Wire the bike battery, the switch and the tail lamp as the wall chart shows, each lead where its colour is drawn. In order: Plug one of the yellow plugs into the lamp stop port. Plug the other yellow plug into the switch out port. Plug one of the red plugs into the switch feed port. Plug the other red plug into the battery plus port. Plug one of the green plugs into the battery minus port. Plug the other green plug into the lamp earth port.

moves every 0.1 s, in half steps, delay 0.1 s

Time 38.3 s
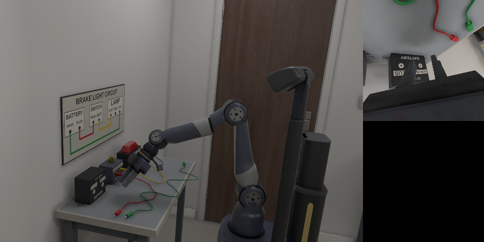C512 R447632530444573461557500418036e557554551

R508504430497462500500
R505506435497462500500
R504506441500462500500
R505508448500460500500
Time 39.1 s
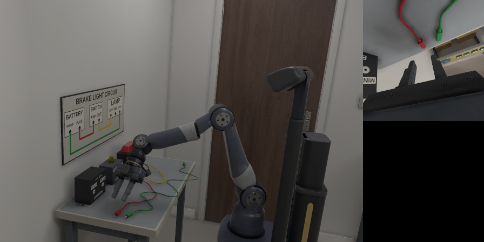C512 R449635508474573437592500461036e543560549

R502504496500484500500
R502500499500490500500
hold
hold
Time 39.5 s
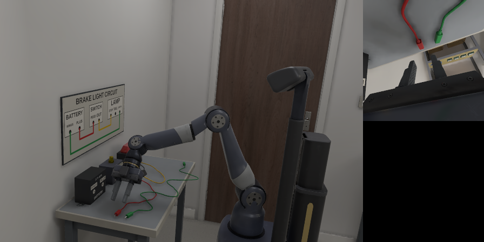C512 R449636507479573435595500469036e540562549

hold
R503508500
R503520500
R502532499
R502538499499498498500
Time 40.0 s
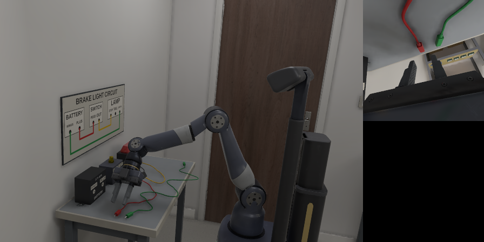C512 R449640507479573435595500469036e538562549

R503536500
R501528502
R503518500498500501500
R503512500
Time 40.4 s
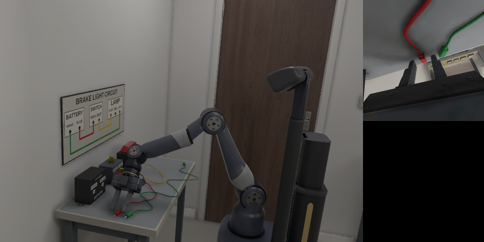C512 R449647506480573434595499470036e535564549

hold
hold
R501498502500500500464
hold
hold
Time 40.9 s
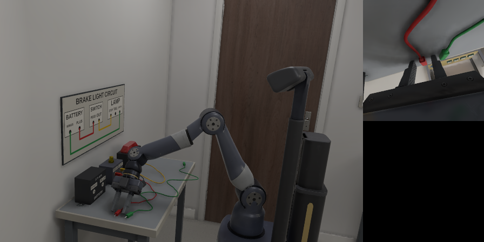C512 R449648506480573434595499470031e535564549

hold
hold
hold
hold
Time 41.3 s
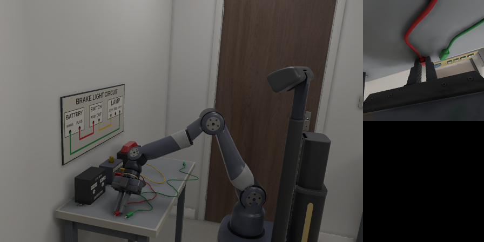C512 R449648506480573434595499470012e535564549

R501488502500506500500
R501478504500512500500
R501472510501522502500
R500474516501530502500
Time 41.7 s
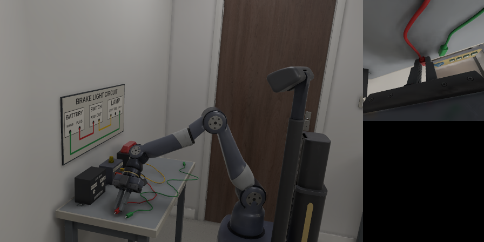C512 R449644507474573437592500461012e539562549

R500474521500534500500
R498478525500536500500
R496480530500536500500
R495482531500534500500
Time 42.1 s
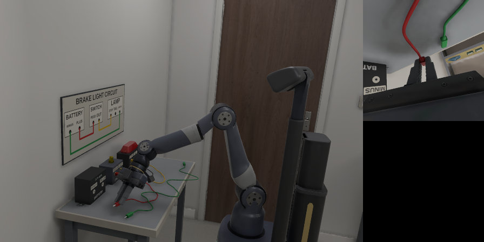C512 R448639512458573445579499439012e548558549

R493484535503534500500
R493486538503536500500
R493488538500536500500
R492492539500536500500
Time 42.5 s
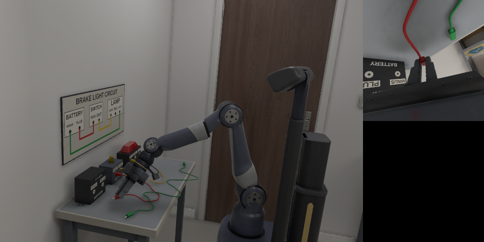C512 R446637520446573459560499420012e554555549

R491494542500536500500
R491494542500534500500
R490496540503534500500
R489498539503536500500
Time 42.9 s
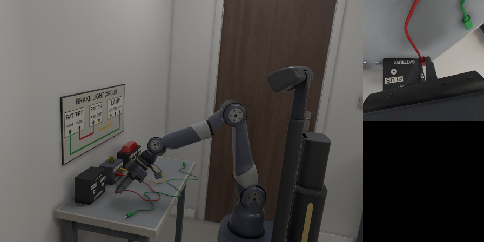C512 R444636529437573474537500407012e556554549

R487500537500536500500
R487500537500536500500
R486502533500536500500
R485502532500536500500
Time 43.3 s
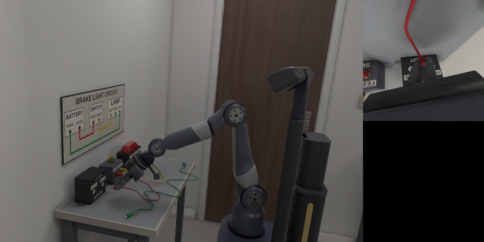C512 R440636537433574494508500400012e556555548

R482502529500536500500
R484502524500536500500
R484504519501532502500
R486502515501528502500
